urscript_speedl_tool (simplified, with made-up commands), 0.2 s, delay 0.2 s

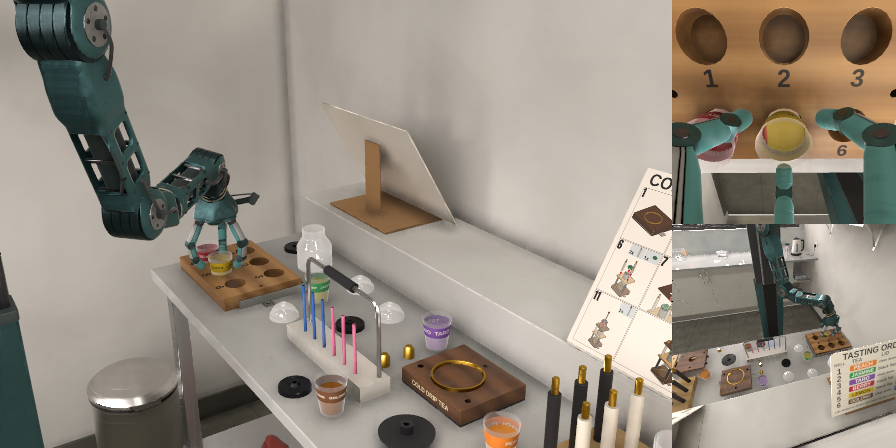R -275 675 1550, 0 100 0, 1 0 -100, 71, tips 0 -44 152, 38 22 152, -38 22 152. Base. Camera 736, -1 36 93, 100 3 0

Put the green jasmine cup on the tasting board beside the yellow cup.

speedl(in_tool([0.064, 0.029, -0.073, 0.00, 0.00, 0.09]), a=5)
rq_move(132)
set_thumb([0.000, 0.000, 0.000])
set_index([0.000, 0.000, 0.000])
set_middle([0.000, 0.000, 0.000])
set_base([0.000, 0.000, 0.00])
